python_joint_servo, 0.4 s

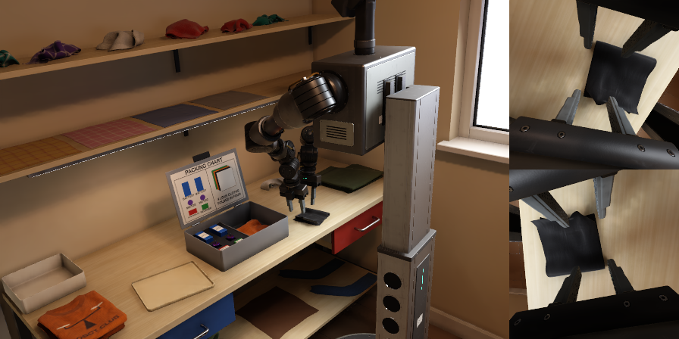R joints 46 32 -82 84 -60 -22 31, 422 -193 831, -6 22 -97, 99 14 -3, 46. L joints 60 -13 -116 59 -49 -13 80, 411 -105 831, 0 -19 -98, -99 -14 3, 46. Torso joints 938. Base. Camera -683 1385 1746, 62 -70 -36, -77 -64 -7
right.servo_j([0.801, 0.564, -1.431, 1.463, -1.055, -0.383, 0.536])
right.gripper.move(0.046)
left.servo_j([1.048, -0.227, -2.021, 1.036, -0.853, -0.227, 1.400])
left.gripper.move(0.046)
torso.move(0.938)
base.move(0.000, 0.000, 0.000)

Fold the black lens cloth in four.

right.servo_j([0.762, 0.519, -1.450, 1.340, -0.972, -0.369, 0.441])
left.servo_j([0.974, -0.268, -2.060, 0.873, -0.790, -0.184, 1.313])
